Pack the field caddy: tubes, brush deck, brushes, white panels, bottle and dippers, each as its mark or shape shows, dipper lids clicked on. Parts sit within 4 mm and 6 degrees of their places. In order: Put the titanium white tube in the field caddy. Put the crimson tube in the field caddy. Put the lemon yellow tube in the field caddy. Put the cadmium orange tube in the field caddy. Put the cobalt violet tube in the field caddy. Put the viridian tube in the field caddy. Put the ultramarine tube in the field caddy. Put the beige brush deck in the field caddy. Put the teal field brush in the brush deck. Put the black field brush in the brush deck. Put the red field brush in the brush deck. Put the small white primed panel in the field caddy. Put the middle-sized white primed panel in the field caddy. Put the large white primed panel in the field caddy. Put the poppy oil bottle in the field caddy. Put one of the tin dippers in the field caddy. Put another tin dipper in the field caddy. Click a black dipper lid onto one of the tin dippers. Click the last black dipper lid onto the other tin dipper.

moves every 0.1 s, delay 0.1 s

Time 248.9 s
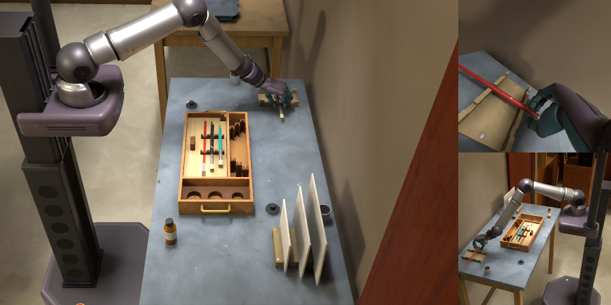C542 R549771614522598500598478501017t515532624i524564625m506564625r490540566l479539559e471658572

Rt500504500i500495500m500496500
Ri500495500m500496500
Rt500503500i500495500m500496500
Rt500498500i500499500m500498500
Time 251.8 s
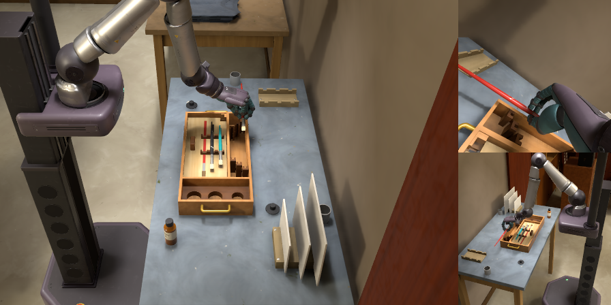C542 R511751568526597501597474501006t515537624i524558625m507557625r490542556l478542551e460625542

R447499438501500499500e494497454
R447500438501500499500e495501453
R448501439e494505453
R451505443500500499500
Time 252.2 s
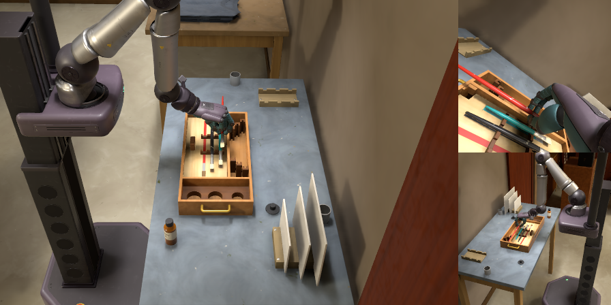C542 R494751547527596501596473501006t515537624i524558625m507557625r490542556l478542551e458623527

R462514458
R476522474
R488520489
hold
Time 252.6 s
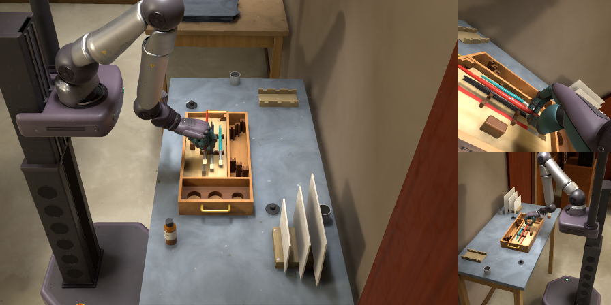C542 R482756534528596501596472501006t515537624i524558625m507557625r490542556l478542551e460629514

hold
hold
hold
hold
hold
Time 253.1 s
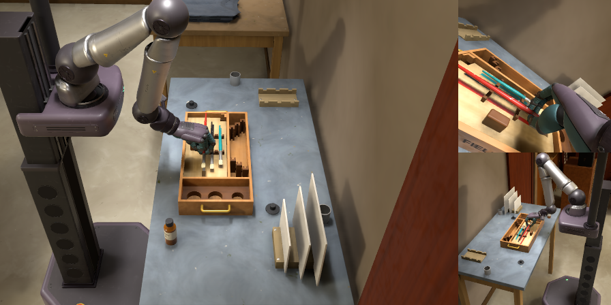C542 R481758533528596501596472501006t515537624i524558625m507557625r490542556l478542551e463633512

hold
hold
R500500500
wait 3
R499509500501500499500
R498517500502500499500
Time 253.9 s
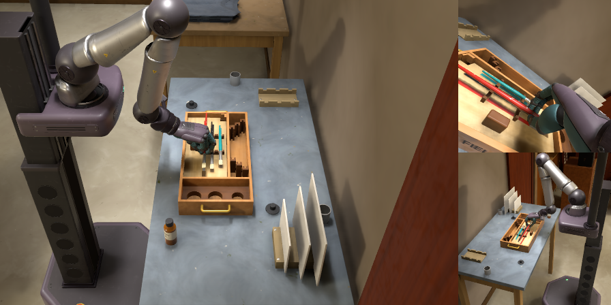C542 R482758534528596501596472501006t515537624i524558625m507557625r490542556l478542551e463633512

R498517500
hold
hold
hold
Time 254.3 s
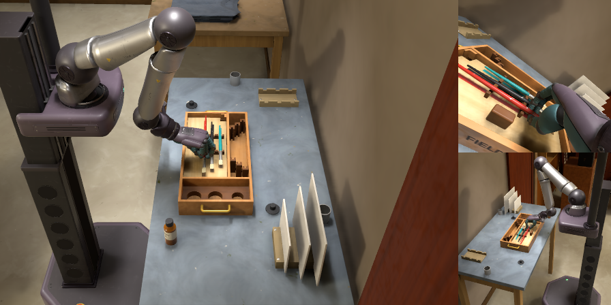C542 R482763534529596503596471500006t515537624i524558625m507557625r490542556l478542551e466640511

hold
Rt500494500i500499500m500499500l501500500
Rt500495500i500499500m500499500
Ri500500499m500501500
Rt500495499i500501500m500501500
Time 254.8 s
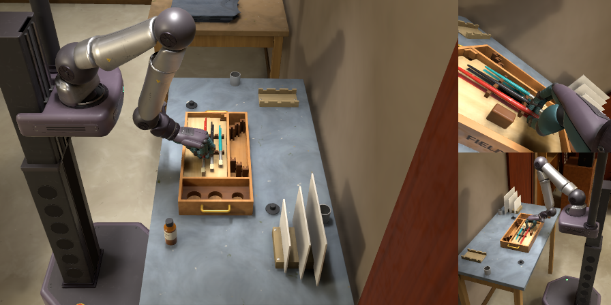C542 R482763534529596503596471500009t515533624i524557625m507557625r490542556l479542551e467640510

Rt500496500i500501500
Rt499497500
Rt499499501
hold
